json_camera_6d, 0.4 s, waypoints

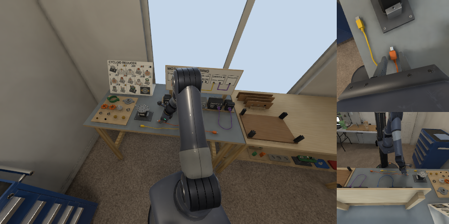R -55 63 933, -42 52 74, 24 -72 65, 35. Base. Camera 762, 0 -67 -74
{"arm": {"position": [-0.055, 0.063, 0.933], "rotation": [-0.874, -0.451, -0.182, 0.238, -0.722, 0.649], "gripper": 0.035}, "base": [0.000, 0.000, 0.000]}

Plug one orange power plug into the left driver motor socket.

{"arm": {"position": [-0.061, 0.069, 0.944], "rotation": [-0.873, -0.452, -0.183, 0.239, -0.724, 0.648], "gripper": 0.035}, "base": [0.000, 0.000, 0.000]}
